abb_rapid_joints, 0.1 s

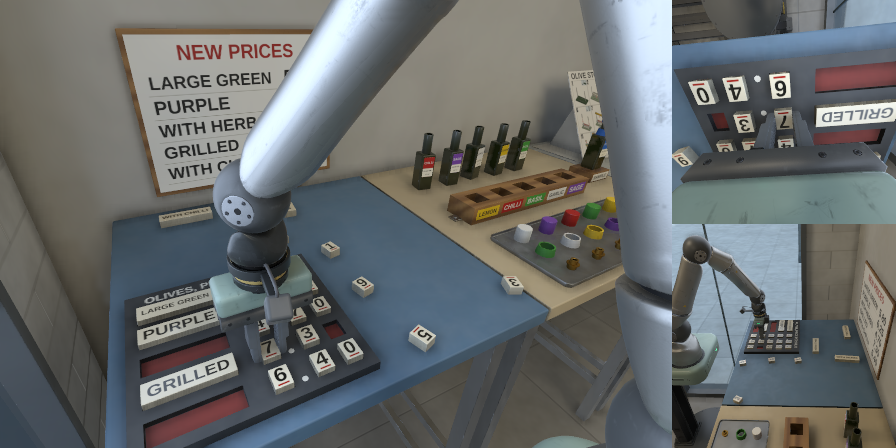R joints 5 23 37 128 -24 36 51, 385 177 28, 0 0 -100, 2 100 0, 23. Torso joints 475. Base. Camera 53 264 413, 76 -42 -50, -47 -88 2
MoveAbsJ [5.4,23.0,37.4,128.0,-24.4,35.6,50.9], vmax, fine, tool0;
g_MoveTo 22.9;
Set_torso [475.1];
Set_base [0.0,0.0,0.0];

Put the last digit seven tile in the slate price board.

g_MoveTo 32.9;
Set_base [0.1,0.0,0.0];
